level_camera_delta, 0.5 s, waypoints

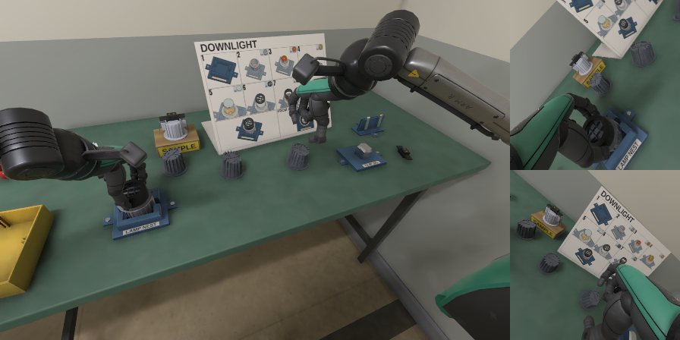R 113 264 404, -1 100 3, -37 -3 93, 37, tips 15 11 112, 15 82 112, 6 44 74, -10 40 66, -21 39 59. L -232 363 308, 0 100 -1, 2 -1 -100, 50, tips 16 -13 124, 24 -77 126, 6 -79 125, -10 -42 56, -22 -42 51. Base. Camera 1285, 4 69 73, 100 -5 0

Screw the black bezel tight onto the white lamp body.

R500500500500500500501t500500500i500500501m500500500r500500500l500500500 L498500500501584499485t501466491i498517497m500517496r500500500l501500501 B500500500
